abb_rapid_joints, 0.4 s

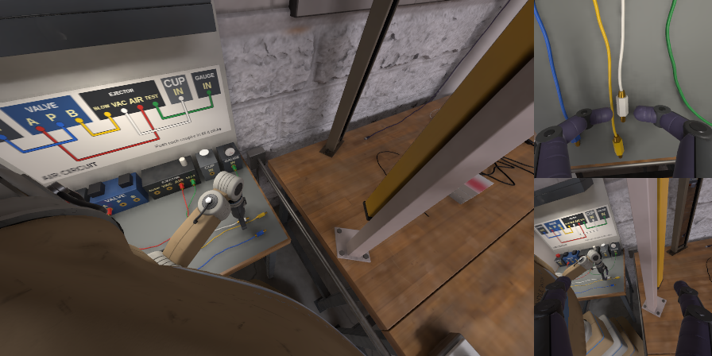R joints 80 117 -38 144 -26 46 -136, 241 -256 544, 45 78 -44, 76 -59 -27, 126, tips 0 -74 146, 0 74 147. L joints -3 1 -3 106 2 -100 -129, 316 270 26, 5 0 -100, 63 78 3, 23, tips 0 20 130, 0 -19 130. Torso joints 647. Base. Head 27 51. Camera 80 33 671, 56 29 -78, 45 -89 0
T_ROB_R: MoveAbsJ [80.4,117.4,-37.9,143.5,-25.9,46.4,-136.0], vmax, fine, tool0;
T_ROB_R: g_MoveTo 126.1;
T_ROB_R: Set_thumb [0.0,-74.4,146.1];
T_ROB_R: Set_index [0.0,73.7,146.7];
T_ROB_L: MoveAbsJ [-2.6,0.6,-2.7,105.7,2.5,-100.1,-128.7], vmax, fine, tool0;
T_ROB_L: g_MoveTo 23.0;
T_ROB_L: Set_thumb [0.0,20.4,130.4];
T_ROB_L: Set_index [0.0,-19.2,130.4];
Set_torso [647.2];
Set_base [0.0,0.0,0.0];
Set_head [27.0,50.9];

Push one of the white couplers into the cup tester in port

T_ROB_R: MoveAbsJ [80.5,117.5,-38.0,143.5,-25.8,46.5,-136.0], vmax, fine, tool0;
T_ROB_R: Set_index [0.0,73.6,146.7];
T_ROB_L: MoveAbsJ [-0.6,0.0,-1.9,98.7,2.0,-98.2,-129.2], vmax, fine, tool0;
T_ROB_L: g_MoveTo 23.2;
T_ROB_L: Set_thumb [0.0,20.5,130.4];
T_ROB_L: Set_index [0.0,-19.4,130.2];
Set_base [0.1,0.2,0.0];
